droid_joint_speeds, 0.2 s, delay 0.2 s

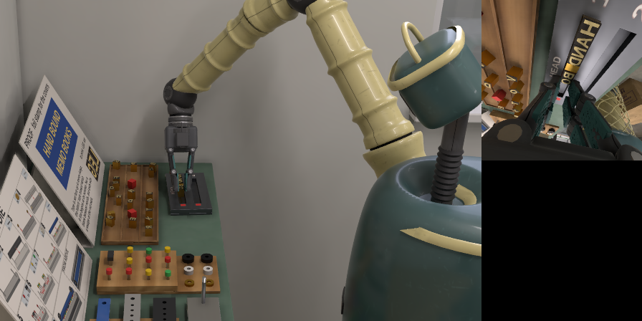R joints 148 19 -20 102 16 -63 34, 638 -438 47, -15 45 -88, -95 -32 0, 16. Torso joints 443. Base. Camera 214 1326 997, 14 -89 -43, -98 -18 5

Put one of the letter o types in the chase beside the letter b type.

[0.00, 0.00, 0.00, 0.00, 0.00, 0.00, 0.00, 0.72, 0.000, 0.000, 0.000, 0.00]
